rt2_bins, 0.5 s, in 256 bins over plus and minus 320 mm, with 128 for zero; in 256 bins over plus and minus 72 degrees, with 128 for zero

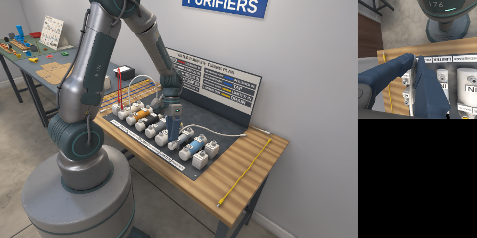R 372 2 145, -22 -41 -88, 9 89 -44, 10. Base. Camera 14 -581 727, 45 68 -57, 85 -53 4

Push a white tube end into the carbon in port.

0 121 177 136 140 84 131 255 128 128 128
